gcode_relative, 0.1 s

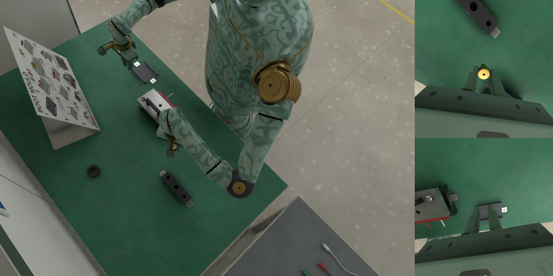R 431 -220 133, -1 0 -100, 43 -90 0, 18. L 359 184 117, -1 1 -100, 78 -63 -1, 25. Base. Camera 495 606 1162, -23 -36 -90, -93 35 10

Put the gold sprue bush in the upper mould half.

T2 G91 G1 X-14.1 Y-21.2 Z5.6 A-0.2 B-0.1 C-4.3 S0.0
